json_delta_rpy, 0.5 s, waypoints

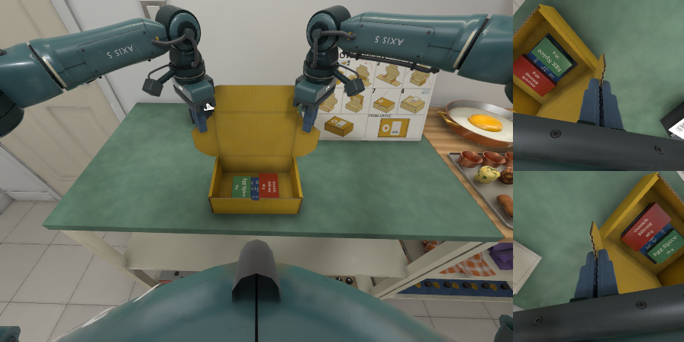R 548 -130 200, 0 -1 -100, -79 62 0, 2. L 547 138 201, 0 0 -100, 79 61 0, 2. Base. Head 0 48. Camera 108 0 518, 67 0 -74, 0 -100 0

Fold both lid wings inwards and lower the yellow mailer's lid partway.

{"right": {"position": {"x": -17.4, "y": 22.5, "z": -0.6}, "rotation": {"roll": 1.7, "pitch": -1.6, "yaw": -48.3}, "grip": 0.00}, "left": {"position": {"x": -16.7, "y": -22.3, "z": -1.6}, "rotation": {"roll": -1.4, "pitch": -1.1, "yaw": 48.6}, "grip": 0.00}, "base": {"forward": 0.1, "left": 0.0, "turn_left": 0.0}, "head": {"pan": -0.1, "tilt": -0.1}}
